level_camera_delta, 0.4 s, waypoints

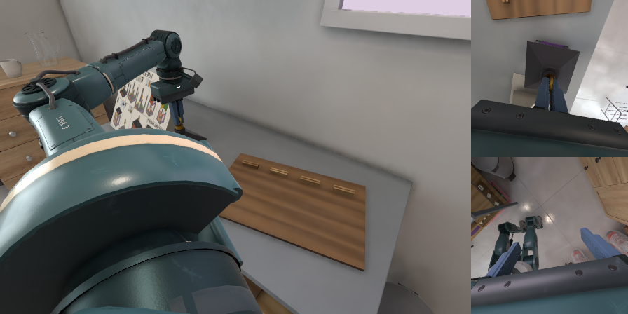R 372 186 -297, 0 100 0, 44 0 -90, 110. L -173 328 623, 0 100 0, -66 0 -75, 5. Base. Head 64 37. Camera 1329, 0 60 80, 100 0 0

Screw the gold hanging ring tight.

R500500500 L500500500500503501511 B500500500 E499500
